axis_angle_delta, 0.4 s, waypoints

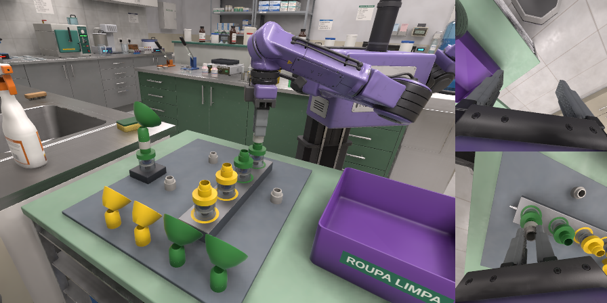R 235 -454 143, 0 0 -100, 99 -16 0, 20. L 423 18 282, 0 0 -100, 0 100 0, 94. Base. Camera 810 -666 371, -88 19 -44, 20 98 4

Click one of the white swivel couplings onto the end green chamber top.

right position: 0.1 -0.3 -2.0; rotation: 0.93 0.12 -0.35 0.1; gripper: 0.0
left position: 0.0 0.0 0.0
base: 0.0 0.0 0.0
